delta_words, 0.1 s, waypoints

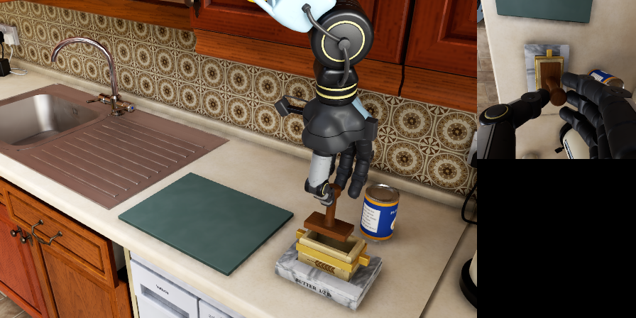R 160 412 659, 10 99 14, 59 -17 79, 22, tips 0 -22 175, 30 15 177, 0 23 179, -30 16 177. Camera 1428, 0 48 88, 100 0 0

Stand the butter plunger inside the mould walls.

R right 8 down 9 near 4 tipaway 0 close 15t500506498i500500500m500491498r500500500
